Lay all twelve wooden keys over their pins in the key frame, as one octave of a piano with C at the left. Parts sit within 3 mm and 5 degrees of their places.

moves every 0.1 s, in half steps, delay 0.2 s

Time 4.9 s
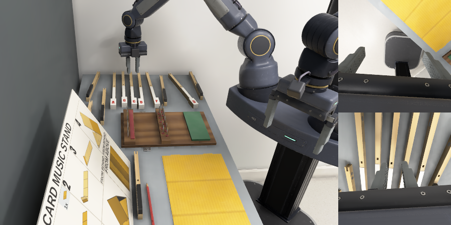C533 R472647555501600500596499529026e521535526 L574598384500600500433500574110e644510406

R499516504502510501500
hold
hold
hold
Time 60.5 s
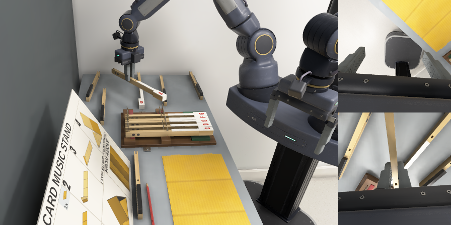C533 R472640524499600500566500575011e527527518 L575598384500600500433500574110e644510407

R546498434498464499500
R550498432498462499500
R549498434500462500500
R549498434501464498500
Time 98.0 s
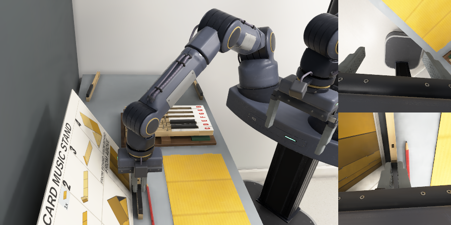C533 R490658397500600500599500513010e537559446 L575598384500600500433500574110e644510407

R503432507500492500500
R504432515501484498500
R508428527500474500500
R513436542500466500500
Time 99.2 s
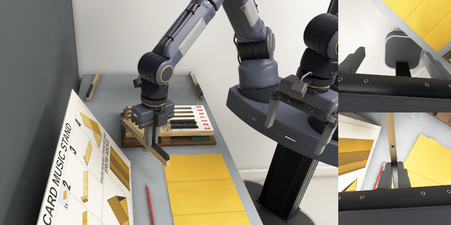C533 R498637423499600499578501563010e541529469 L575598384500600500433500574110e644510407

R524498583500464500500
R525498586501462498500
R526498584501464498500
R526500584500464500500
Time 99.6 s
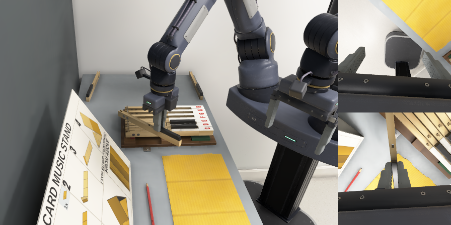C533 R504637444500600500554501584010e541520486 L575598384500600500433500574110e644510407

R524498583500464500500
R523498585502464501500
R523502578502464501500
R523506570500464500500
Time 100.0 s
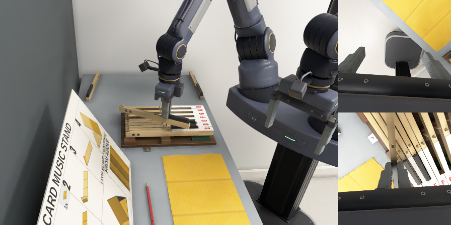C533 R509636462500600499528501596010e543516499 L575598384500600500433500574110e644510407

R518510560500462500500
R513512545500464500500
R509512530503472499500
R507510519503480499500
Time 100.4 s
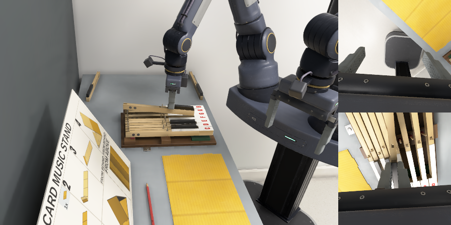C533 R512638475500600499503501600010e544514507 L575598384500600500433500574110e644510407

R505506511
R502500504499498502500
hold
hold
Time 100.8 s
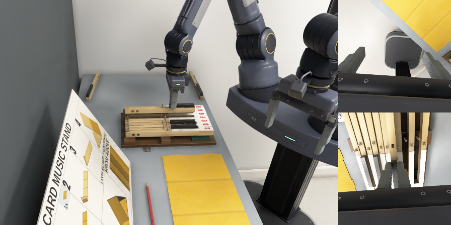C533 R514641480500600500487500599010e543515509 L575598384500600500433500574110e644510407

R503498499500500500500
hold
R500500500
R500504500
R501508498
R503508499
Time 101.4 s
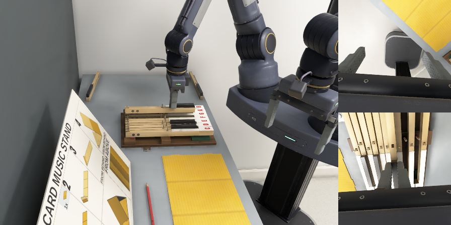C533 R514641480500600500487500599010e543515509 L575598384500600500433500574110e644510407

R502510501
R502512501
R502518501
R502524501
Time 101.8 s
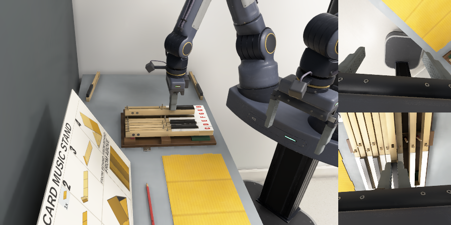C533 R514643480500600500487500599010e542516507 L575598384500600500433500574110e644510407

R502528501
R502526501
R502518501500500500510
R502506501500500500508
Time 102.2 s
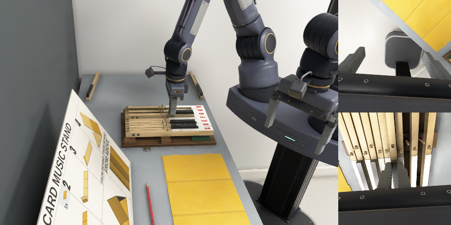C533 R514648480500600500487500599010e538519503 L575598384500600500433500574110e644510407

hold
hold
hold
hold
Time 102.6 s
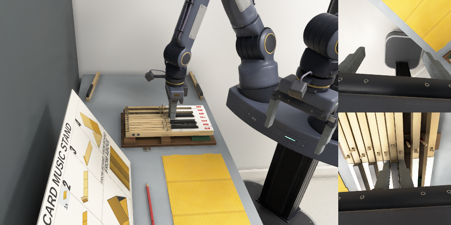C533 R514651480500600500487500599020e536520502 L575598384500600500433500574110e644510407

hold
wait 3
R502468501
R502442501500500500514
R506458506500508500500
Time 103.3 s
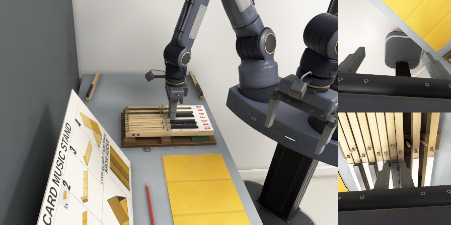C533 R514651480500600500487500599018e536520502 L575598384500600500433500574110e644510407

R506486513500516500500
R511498524500526500500
R516500534500534500500
R523500549500538500500
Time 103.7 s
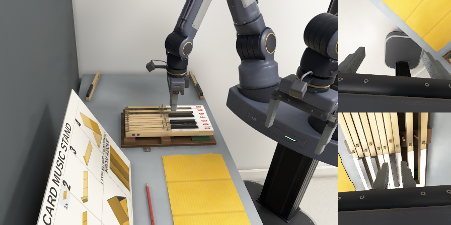C533 R514643481500600500493500600029e542516507 L575598384500600500433500574110e644510407

R527498561500536500500
R531498569500536500500
R532498571500536500500
R533500577502538501500
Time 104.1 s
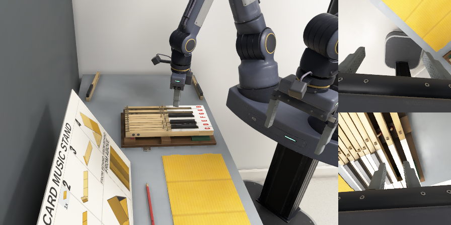C533 R518643491500600500520500598032e546513512 L575598384500600500433500574110e644510407

R533500577502538501500
R534498575500538500500
R531498576500536500500
R533500577501536498500
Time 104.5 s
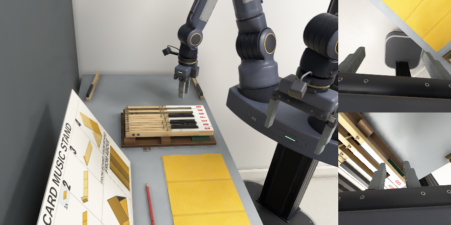C533 R525643508500600500547500588032e552511520 L575598384500600500433500574110e644510407

R531500576501536498500
R532500574502536501500
R532498574502536501500
R531498576500536500500
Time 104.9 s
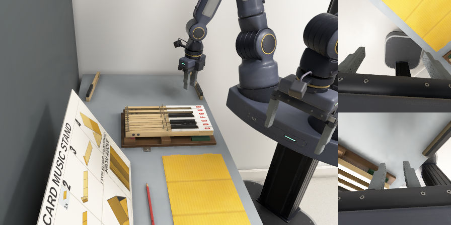C533 R532643524500600499570500572032e559510527 L575598384500600500433500574110e644510406

R531500576500538500500
R531506573503538499500
R527512564501536498500
R522526553500538500500
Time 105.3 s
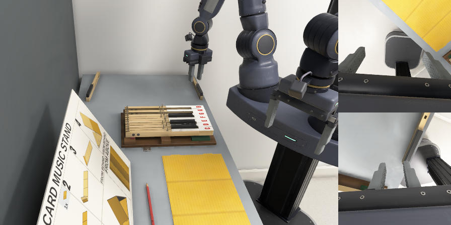C533 R539642541499600499587501549032e563510530 L575598384500600500433500574110e644510406

R516538542502536501500
R513540530501530498500
R509532518500520500500
R507518507500510500500
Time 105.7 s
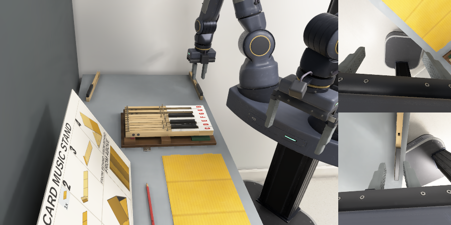C533 R544649553500600500598500520032e548516533 L575598384500600500433500574110e644510406

R505504503502504501500
hold
R501498498
R501500498
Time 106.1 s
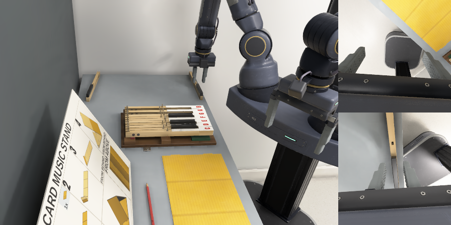C533 R545653555500600500599500514032e546518536 L575598384500600500433500574110e644510406

R502510501
R502522501
R502524501
R503522499
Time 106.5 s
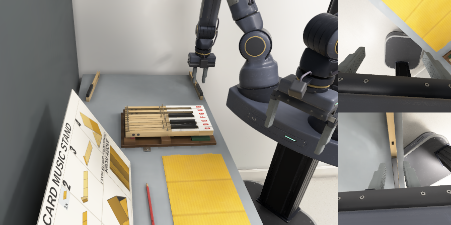C533 R545653555500600501599500513032e546519537 L575598384500600500433500574110e644510406

R503512499
R502502501
hold
R500498500500500500468
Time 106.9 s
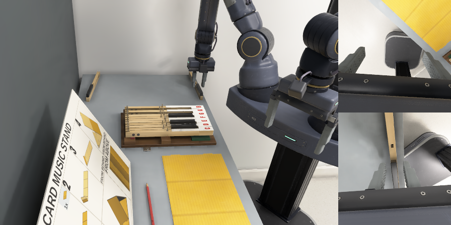C533 R545658555500600501599500513032e544522542 L575598384500600500433500574110e644510406

hold
hold
hold
hold
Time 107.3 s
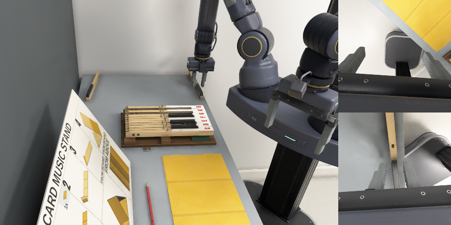C533 R545658555500600501599500513032e543522542 L575598384500600500433500574110e644510406

hold
hold
hold
hold
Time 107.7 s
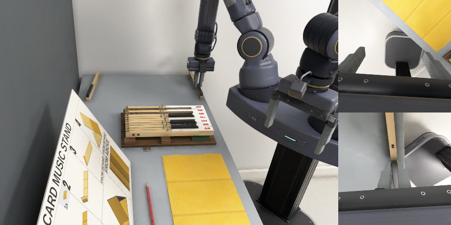C533 R545658555500600501599500513010e543522542 L575598384500600500433500574110e644510406

hold
hold
hold
R504500498
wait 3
R503474499
R501448498499498502500
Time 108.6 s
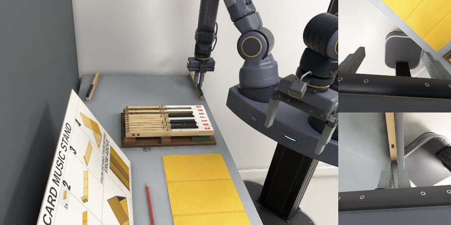C533 R545658555500600501599500513010e544522542 L575598384500600500433500574110e644510406

R499436494499492502500
R498436492500486500500
R496442485498480499500
R494450477498476499500
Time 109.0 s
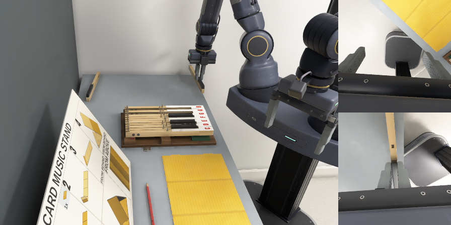C533 R544647554499600500598501518010e550515533 L575598384500600500433500574110e644510406

R491456475501474498500
R486474467503470499500
R479490452503464499500
R473498439500464500500
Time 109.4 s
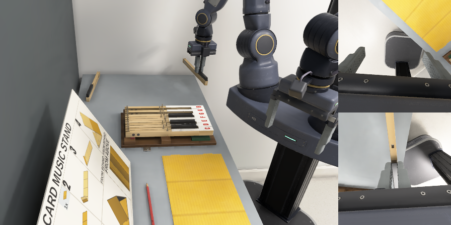C533 R542637548500600500593500536010e572508533 L575598384500600500433500574110e644510406

R469500434499464502500
R469500431499462502500
R470498430500462500500
R470498430500462500500
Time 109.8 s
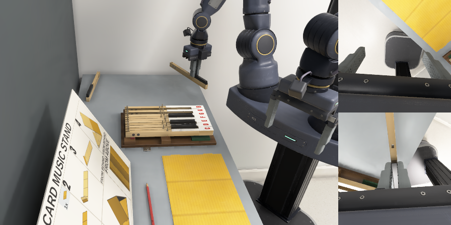C533 R536637535500600500580500560010e573509534 L575598384500600500433500574110e644510407

R470498432497464501500
R469498434497464501500
R469498431500462500500
R470500432500462500500
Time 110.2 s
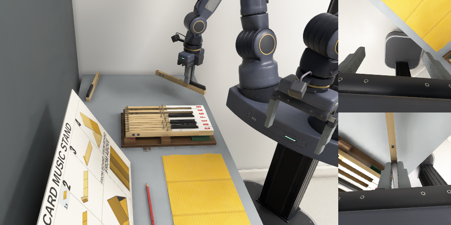C533 R529637520500600500560500580010e566509532 L575598384500600500433500574110e644510407

R469498431499464502500
R470498432499464502500
R470498432500462500500
R472502438498462499500
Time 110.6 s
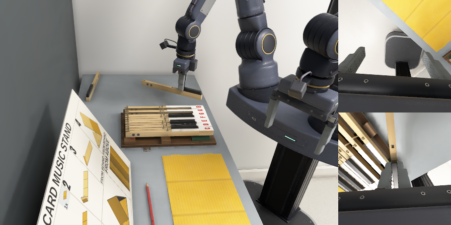C533 R521637505500600500535500594010e557510526 L575598384500600500433500574110e644510407

R475506443497464501500
R479510452499464502500
R484512463499464502500
R491512477500470500500
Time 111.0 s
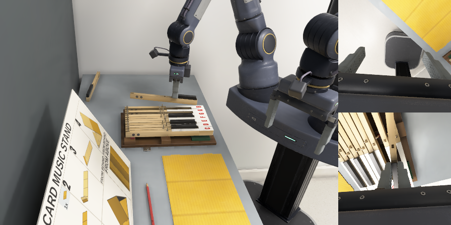C533 R515638491500600500507500600010e549513519 L575598384500600500433500574110e644510407

R496510488500480500500
R499506494499490502500
hold
R502498501
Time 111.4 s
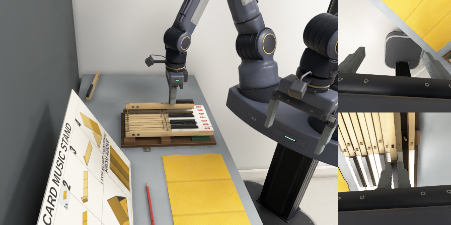C533 R513641486500600500487500599010e544515514 L575598384500600500433500574110e644510407

hold
hold
R499500502
R496504502
R499506502
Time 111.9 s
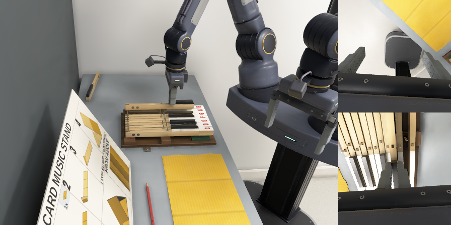C533 R513641486500600500487500599010e543515514 L575598384500600500433500574110e644510407

R502508501
R502512501
R502516501
R502520501
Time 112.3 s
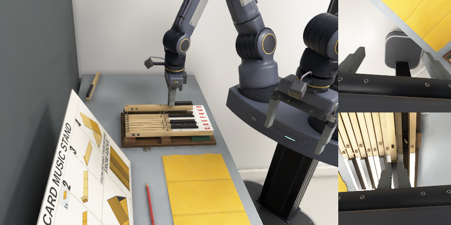C533 R512643487500600500487500599010e542516513 L575598384500600500433500574110e644510407

R502526501
R502526501
R502522501500500500510
R502514501500500500508
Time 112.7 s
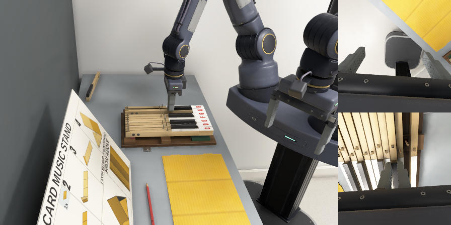C533 R512648487500600500487500599010e538518510 L575598384500600500433500574110e644510407

hold
hold
hold
hold
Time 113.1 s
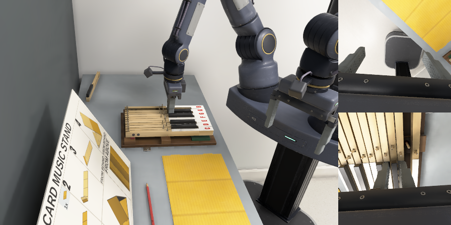C533 R512651487500600500487500599020e535520508 L575598384500600500433500574110e644510407

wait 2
R503468499
R502442501500502500514
R498456503500508500500
R490486508500516500500
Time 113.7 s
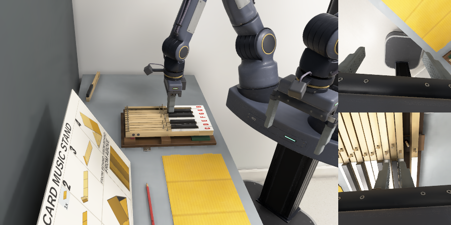C533 R512646486500600500487500599018e537519510 L575598384500600500433500574110e644510407

R477500513500526500500
R467500521500534500500
R453498531500536500500
R443498539500538500500
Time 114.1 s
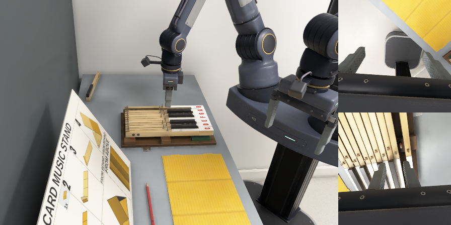C533 R509643489500600500502500600032e541516513 L575598384500600500433500574110e644510407

R436500542502536501500
R430500545502536501500
R427498545500536500500
R429498546499536502500
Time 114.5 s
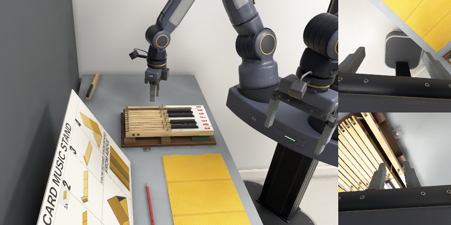C533 R495643497500600500530500595032e537519514 L575598384500600500433500574110e644510407

R429498546501536503500
R426498547502538501500
R426498547500538500500
R426498547500536500500
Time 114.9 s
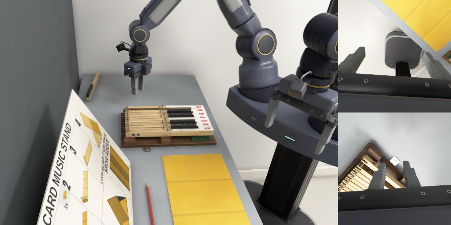C533 R479643507500600500555500583032e531524515 L575598384500600500433500574110e644510407

R429498546499536502500
R429498546501538503500
R427498548502536501500e460546510
R427498545500536500500
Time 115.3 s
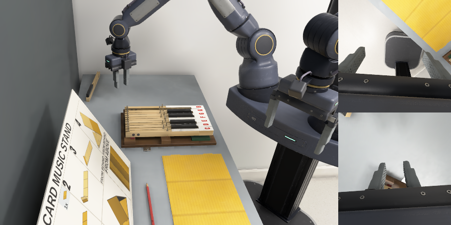C533 R462643518500600500577500564032e523531515 L575598384500600500433500574110e644510407

R426498547499538502500
R430500545501536503500
R434502542502536501500
R439508538500536500500
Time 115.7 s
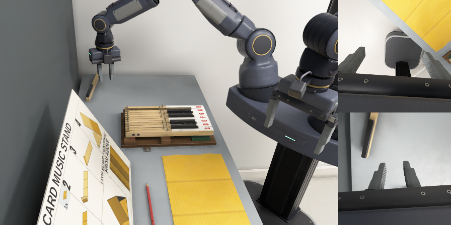C533 R446643528500600500592500540032e514543517 L575598384500600500433500574110e644509407

R450524532501536503500
R462536525501536503500
R475536517501530503500
R486532510500520500500
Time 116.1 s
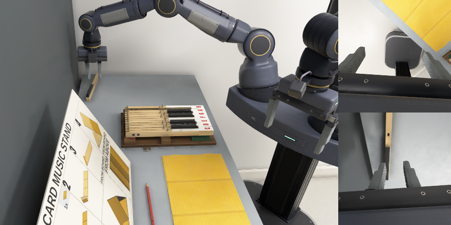C533 R433647536500600500599500513032e506559519 L575598384500600500433500574110e644509407

R493516503500510500500
hold
hold
R503496499
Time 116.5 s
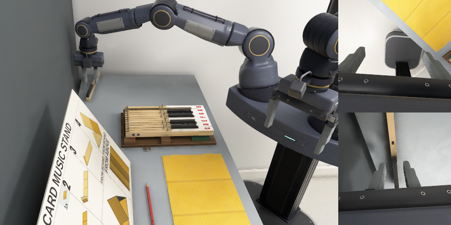C533 R430653538501600500600499500032e503570521 L575598384500600500433500574110e644509407

hold
hold
hold
R503496499
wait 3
R503510499
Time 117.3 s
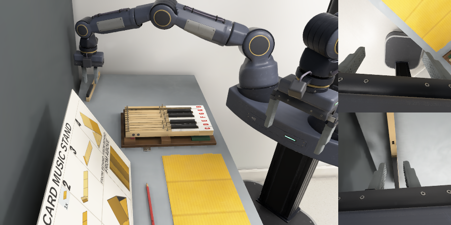C533 R430652538500600500600500500032e503570521 L575598384500600500433500574110e644509407

R504522501
R504524501
R503520499
hold
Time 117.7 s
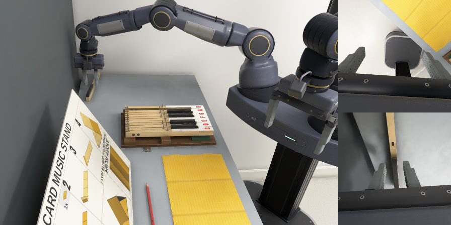C533 R430656538500600500600500500032e502571521 L575598384500600500433500574110e644509407

R503502499
hold
R503496499501500503468
hold
